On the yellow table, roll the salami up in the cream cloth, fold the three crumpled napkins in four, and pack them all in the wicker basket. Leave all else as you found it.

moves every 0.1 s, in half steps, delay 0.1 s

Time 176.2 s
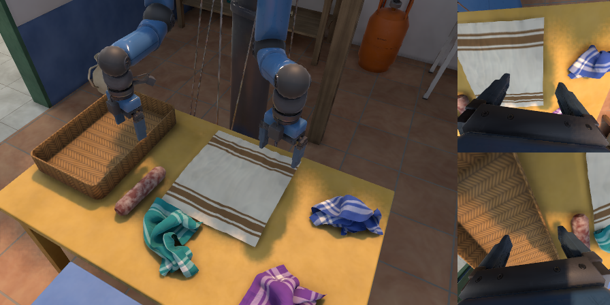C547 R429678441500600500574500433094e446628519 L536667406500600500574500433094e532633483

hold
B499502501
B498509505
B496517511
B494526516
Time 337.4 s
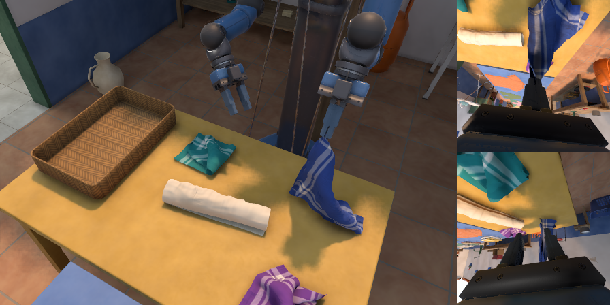C547 R514663446537565434582511556042e522632559 L555630390471580447588501452002e602631477

R536488495489510489500 L489440518488500505500
R536490495489510487500 L487442517488500507500
R535492495487512486500 L489444518488500507500
R532490496487512488500 L489448518490500508500
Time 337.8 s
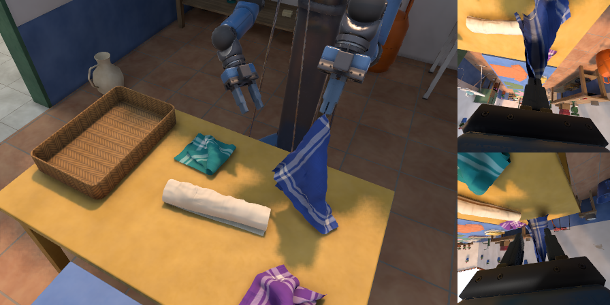C547 R522661445536555425588507548042e523631566 L553617394467573440588500452002e601631477

R532490496489510489503 L489450518490500508500
R528492495489510487500 L492454516488500505500
R524492496487510486500 L493460513488500505500
R519492497487510488500 L494466509488500507500
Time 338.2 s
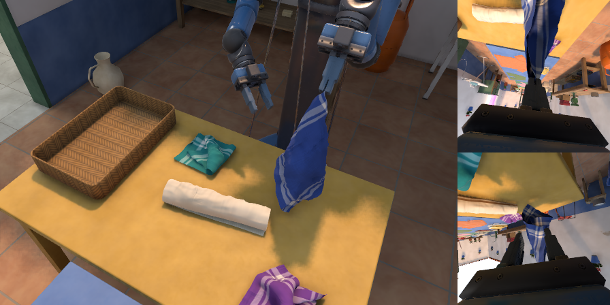C547 R528659444535544417592503540045e521630571 L551607397464566434588500452002e600631477

R515494498489510489500 L494472507488500507500
R509496498 L497484505
R504498501499502498500
R500500500
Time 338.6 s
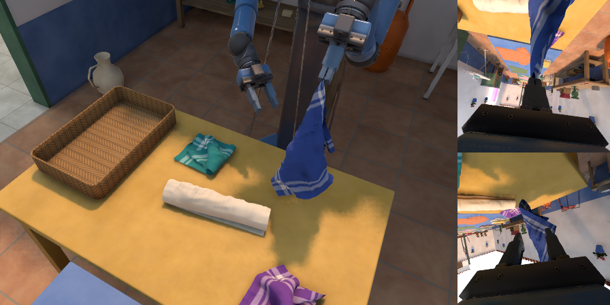C547 R530658444533538414594500535045e520629573 L550603398462561431588500452002e600631478

hold
hold
hold
hold
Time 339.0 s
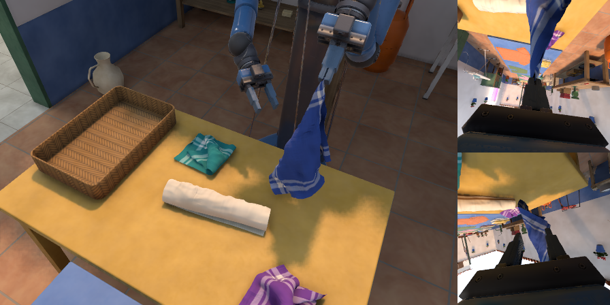C547 R530659443533538414594500535045e520629573 L550603398462561431588500452002e600631478

hold
hold
hold
hold
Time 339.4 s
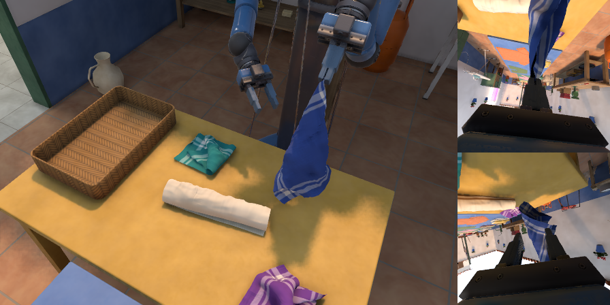C547 R530659444533538414594500535045e520629573 L550603398462561431588500452002e600631478

hold
hold
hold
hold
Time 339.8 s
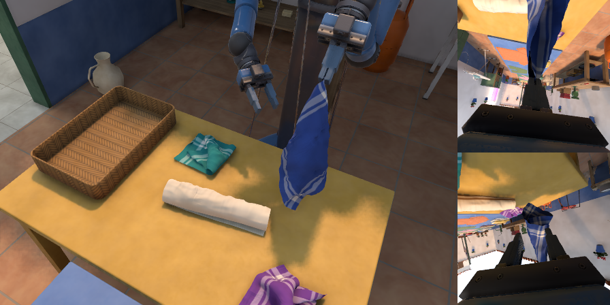C547 R530659444533538414594500535045e520629573 L550603398462561431588500452002e600631478

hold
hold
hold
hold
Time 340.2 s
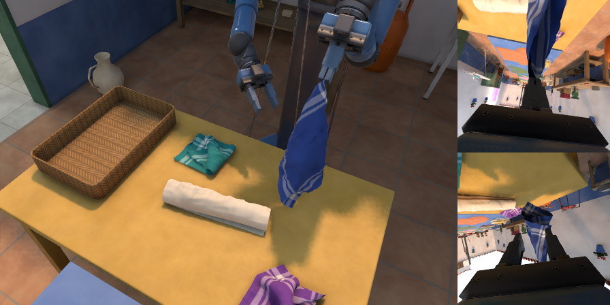C547 R530659444533538414594500535045e520629573 L550603398462561431588500452002e600631478

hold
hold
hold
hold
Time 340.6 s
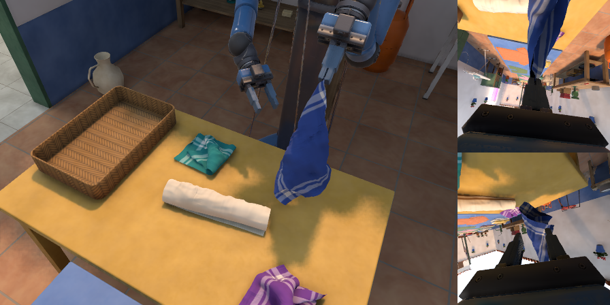C547 R530659444533538414594500535045e520629573 L550603398462561431588500452002e600631478

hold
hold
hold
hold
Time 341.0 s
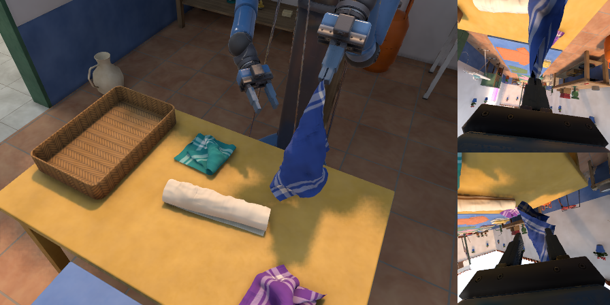C547 R530659444533538414594500535045e520629573 L550603398462561431588500452002e600631478

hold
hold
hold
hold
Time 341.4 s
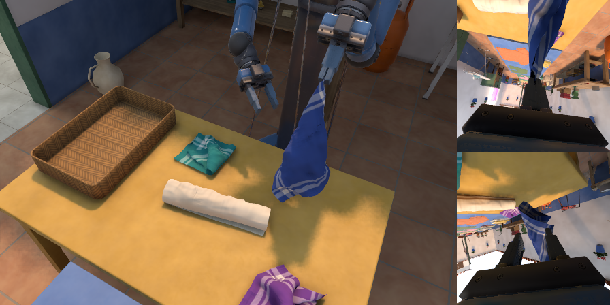C547 R530659444533538414594500535045e520629573 L550603398462561431588500452002e600631478

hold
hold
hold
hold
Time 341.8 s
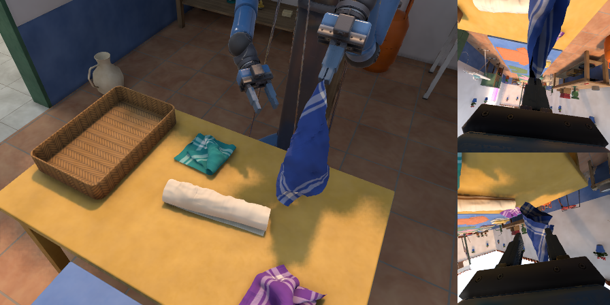C547 R530659444533538414594500535045e520629573 L550603398462561431588500452002e600631478

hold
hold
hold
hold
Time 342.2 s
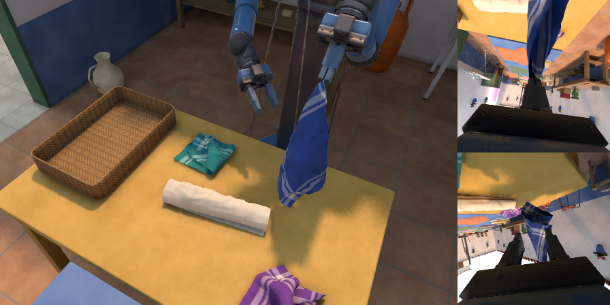C547 R530659444533538414594500535045e520629573 L550603398462561431588500452002e600631478

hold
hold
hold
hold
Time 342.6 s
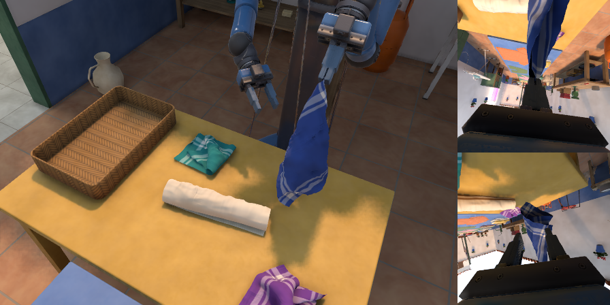C547 R530659444533538414594500535045e520629573 L550603398462561431588500452002e600631478

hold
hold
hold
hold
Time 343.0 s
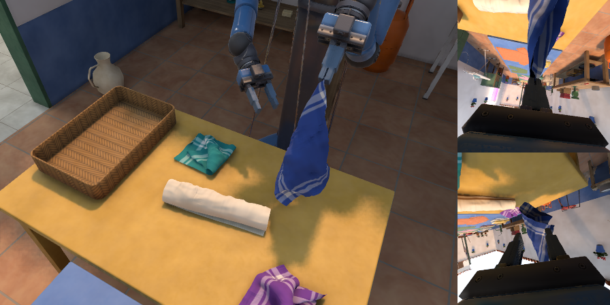C547 R530659444533538414594500535045e520629573 L550603398462561431588500452002e600631478

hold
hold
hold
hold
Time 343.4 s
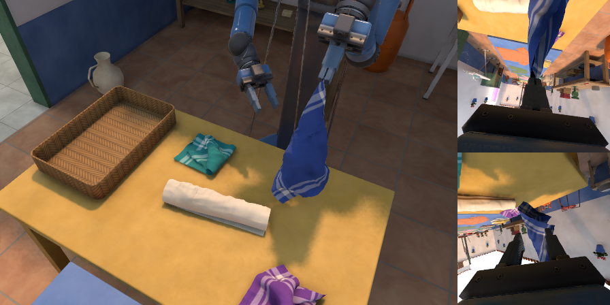C547 R530659444533538414594500535045e520629573 L550603398462561431588500452002e600631478

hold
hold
L501498498497490503500
L501498496496482507500
L501498496496478509500
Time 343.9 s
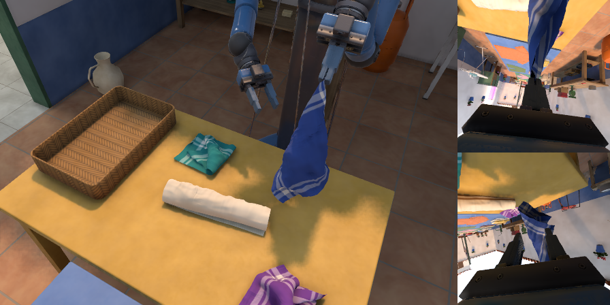C547 R530659443533538414594500535045e520629573 L550603398465559427591502458002e600631479

L501498496496478509500
L499498496496478509500
L499498496496478509500
L499500496496478509500
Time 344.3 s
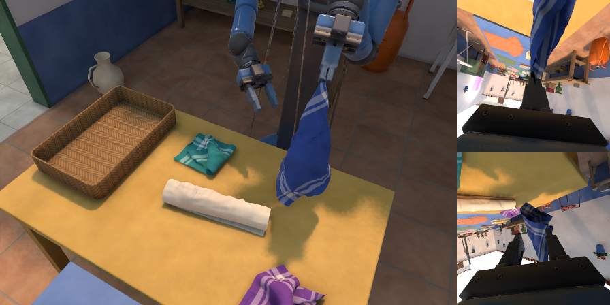C547 R530659444533538414594500535045e520629573 L550603397474555420596508474002e600631482

L499498496496478509500
L501498498496478507500
L499498498496478507500
L499498496496478509500
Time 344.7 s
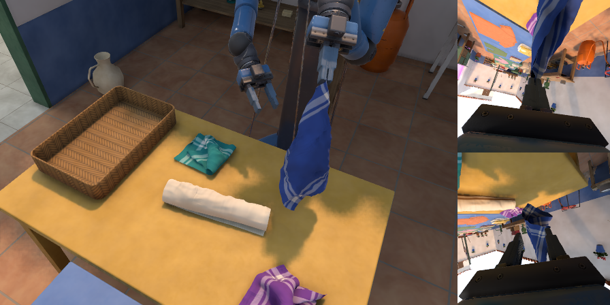C547 R530659444533538414594500535045e520629573 L550602396485551415599513491002e598631482

L499498496496478509500
L499500496497478510500
L499500496497478510500
L499498496496478507500
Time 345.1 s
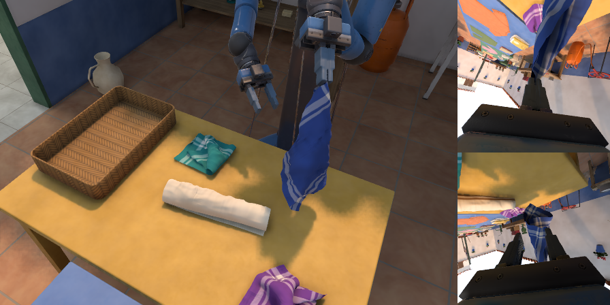C547 R530659444533538414594500535045e520629573 L550602395496548412598521507002e596631482

L501498498496478507500
L499500498496478509500
L499500498496478509500
L499498498496478509500
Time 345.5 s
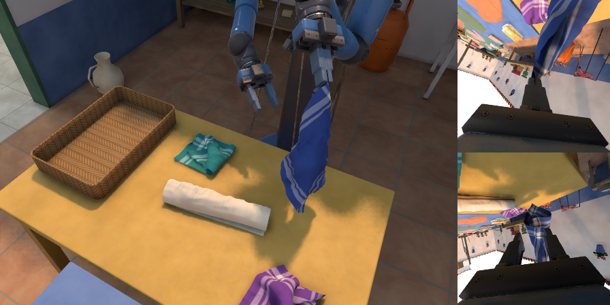C547 R530659444533538414594500535045e520629573 L549602394508545411594527523002e592630481

L501498498496478509500
L501500498496478509500
L501500498496478507500
L501500498498478508500
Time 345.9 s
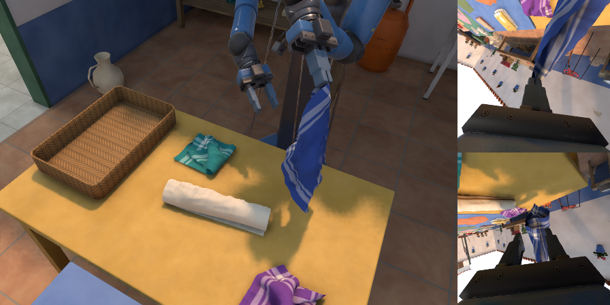C547 R530659444533538414594500535045e520629573 L549602394521543412586534537002e588629479

L501498498497478510500
L500500500496478509500
L500500500496478509500
L500500500496478509500
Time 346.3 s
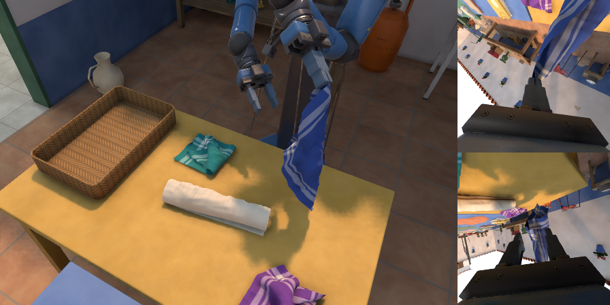C547 R530659444533538414594500535045e520629573 L549602393532542415576541550002e583627477

L502498501496478509500
L502498501496478507500
L502500501498480508500
L502500501498488506500
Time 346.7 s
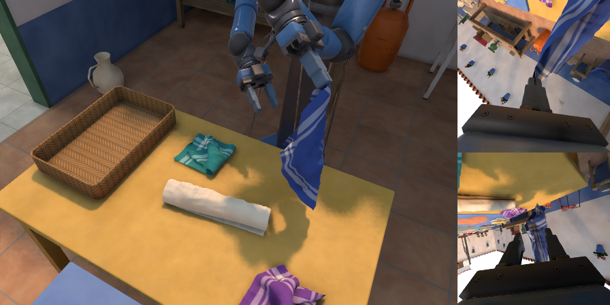C547 R530659444533538414594500535045e520629573 L550602394543542420564547560002e579625474

hold
hold
hold
hold
hold
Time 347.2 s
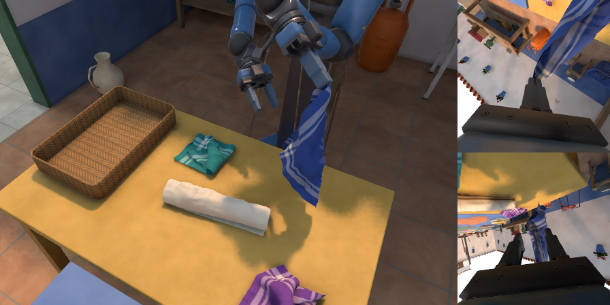C547 R530659444533538414594500535045e520629573 L550602394544542421563548561002e579625474

hold
hold
hold
hold
hold
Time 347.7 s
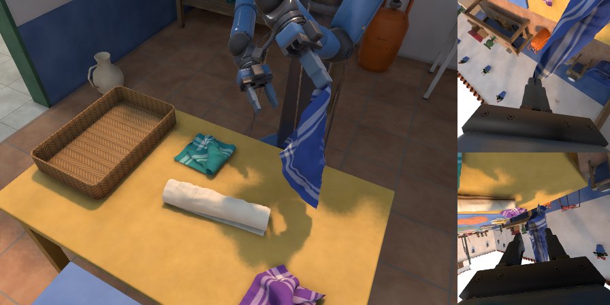C547 R530659444533538414594500535045e520629573 L550602394544542421563548561002e579625474

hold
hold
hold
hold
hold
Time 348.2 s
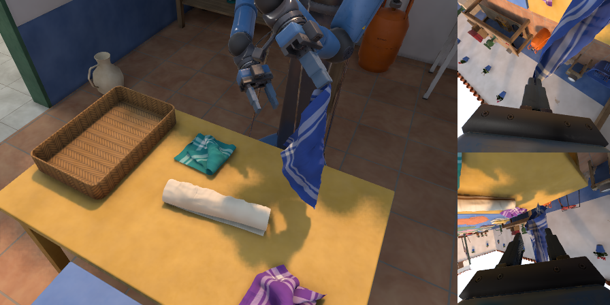C547 R530659444533538414594500535045e520629573 L550602394544542421563548561002e579625474

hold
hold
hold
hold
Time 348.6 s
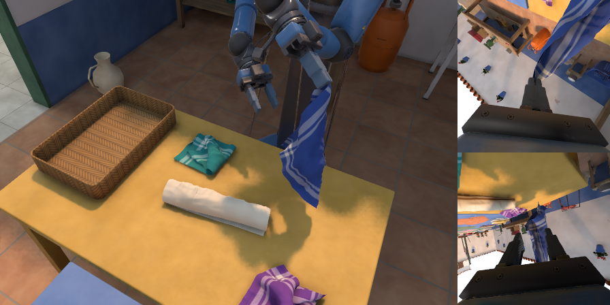C547 R530659444533538414594500535045e520629573 L550602394544542421563548561002e579625474

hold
R501506480496490499500
R501512457494478498497
R498514437493474496500
R494516428493474496500
